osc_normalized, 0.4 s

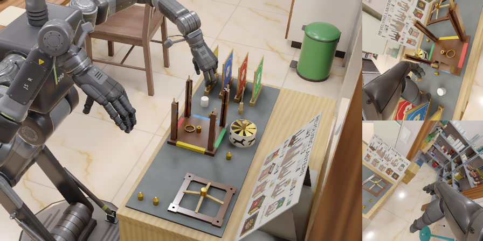R 415 -360 1366, 0 0 -100, 100 0 0, 96, tips 15 -12 123, 21 106 124, 4 106 125, -13 107 122, -28 104 102. L 430 358 1017, 0 29 -96, -80 57 17, 52, tips 15 -14 124, 24 -80 125, 6 -80 125, -10 -40 66, -21 -39 60. Base. Camera 867 -1164 2119, -25 73 -64, 94 35 3

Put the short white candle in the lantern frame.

[-0.002, 0.001, 0.001, 0.000, 0.000, 0.000, -1.00, 0.000, 0.000, 0.000, 0.000, 0.000, 0.000, 0.000, 0.000, 0.000, 0.000, 0.000, 0.000, 0.000, 0.000, 0.000, -0.027, 0.249, -0.493, 0.050, 0.026, -0.123, -0.07, 0.000, 0.000, 0.000, 0.000, 0.000, 0.000, 0.000, 0.000, 0.000, 0.000, 0.000, 0.000, 0.000, 0.000, 0.000, 0.000, 0.000, 0.000]
